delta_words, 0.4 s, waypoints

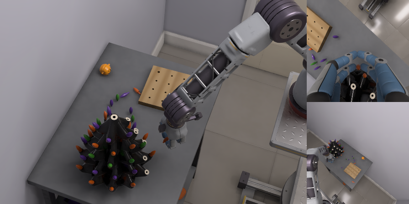R 125 1423 947, -1 97 23, 37 22 -90, 0, tips 18 -7 146, 18 5 147, -18 13 146, -18 -12 146. Camera 1545, 4 79 61, 100 -4 0

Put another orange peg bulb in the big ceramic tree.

R left 1 up 6 near 88 tipnear 8 cw 33 tipleft 7t500504499i500495498m500496499r500503499
